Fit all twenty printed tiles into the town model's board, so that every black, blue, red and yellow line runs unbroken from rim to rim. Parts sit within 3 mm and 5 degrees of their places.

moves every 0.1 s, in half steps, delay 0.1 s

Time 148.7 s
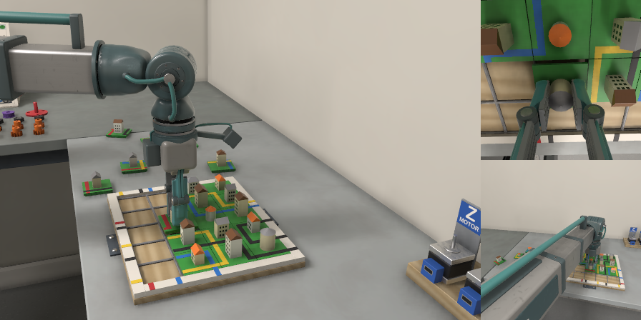C522 R475592414500600500537500407021e450534412

hold
R503506499
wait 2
R501502498500500500514
hold
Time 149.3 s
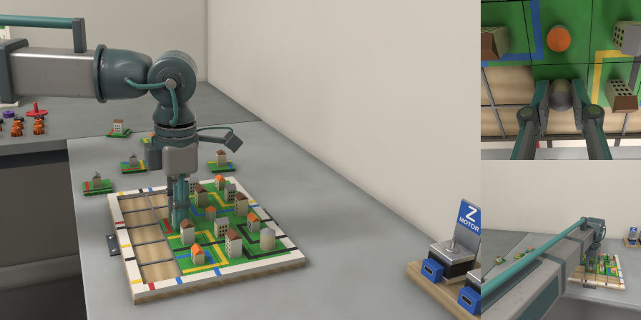C522 R475593414500600500537500407021e450535412

hold
R500502500
hold
hold
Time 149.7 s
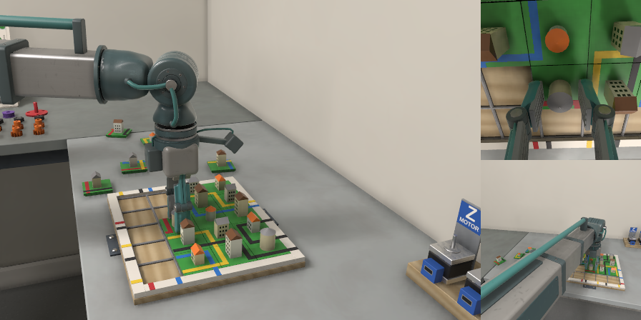C522 R476593413500600500537500407036e450536412

R500494500
R500480500
R499460502
R499436502
R498430512
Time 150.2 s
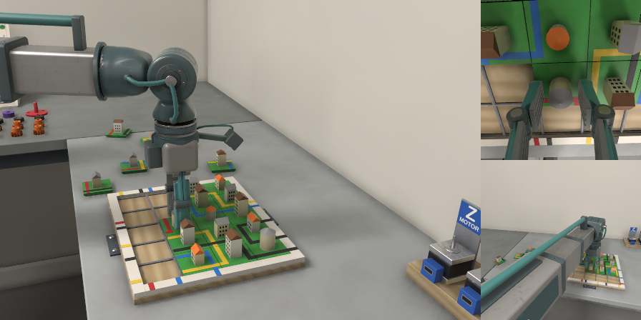C522 R475591413500600500537500407036e450534412

R496442529
R493462557
R488482588
R484492613
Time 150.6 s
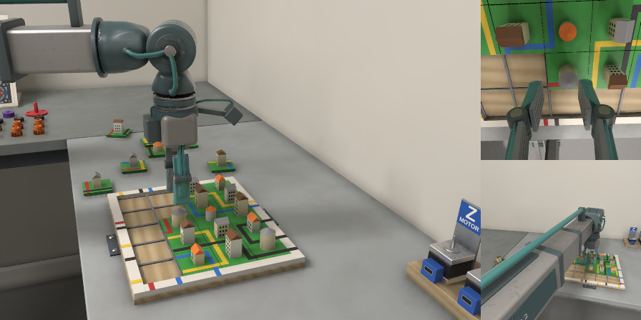C522 R475582417500600500537500407036e450526415

R482498633
R479498643
R478500649
R478500651
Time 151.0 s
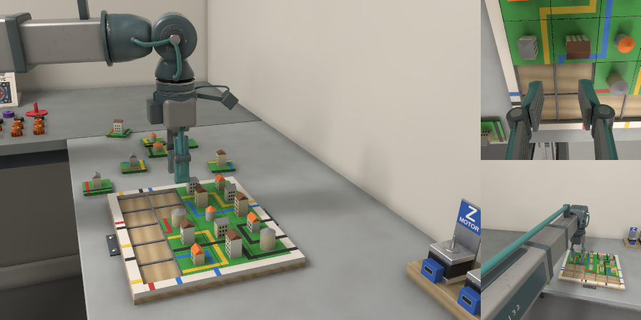C522 R473581435500600500537500407036e448525431

R478500651
R478500651
R478500651
R479500652
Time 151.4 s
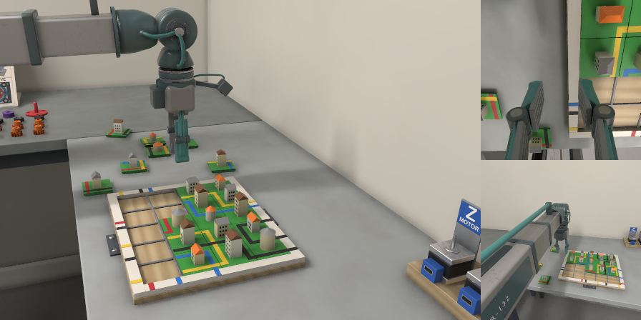C522 R470581458500600500537500407036e446525451

R480500650
R480500650
R478500649
R478500649
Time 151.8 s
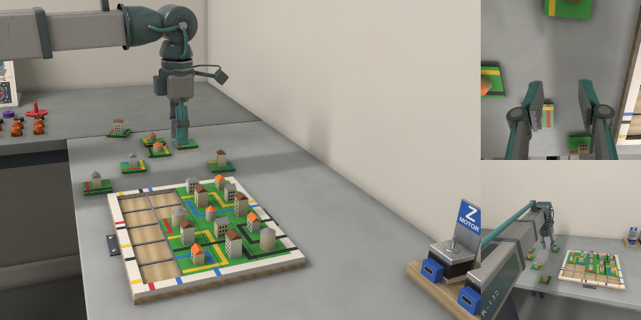C522 R467581482500600500537500407036e445525471

R477500648
R480502638
R483504620
R486510592
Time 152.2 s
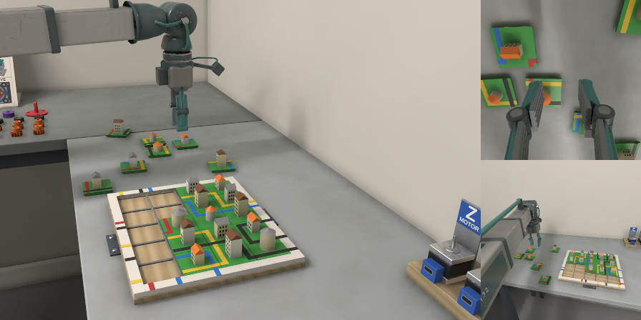C522 R464581504500600500537500407036e443525491

R491516561
R495518536
R498514517
R499508506
